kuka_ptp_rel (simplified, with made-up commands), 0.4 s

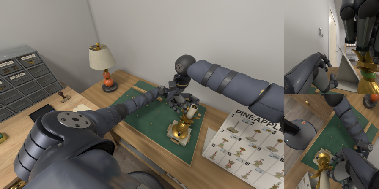R joints 96 -8 -93 71 97 -95 -13, 455 84 213, 0 -68 -73, -4 73 -68, 11, tips 15 28 125, 15 64 125, 6 43 74, -10 41 65, -21 39 59. L joints 38 23 -34 65 129 -67 -55, 564 39 144, -27 -85 -46, -52 53 -67, 11, tips 18 -28 106, 18 -66 108, 7 -43 74, -10 -40 66, -21 -39 59. Torso joints 658. Base. Camera 113 51 612, 55 44 -71, 63 -78 0

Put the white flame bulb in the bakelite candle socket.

R: PTP_REL {A1 1.75, A2 -3.14, A3 0.10, A4 -4.05, A5 1.73, A6 -0.62, A7 -0.92}
R: GRIP(11.6)
R: SET_ring({ring_x 0.0, ring_y -1.0, ring_z 0.0})
L: PTP_REL {A1 0.02, A2 0.00, A3 -0.02, A4 0.04, A5 -0.02, A6 0.04, A7 0.06}
L: GRIP(11.6)
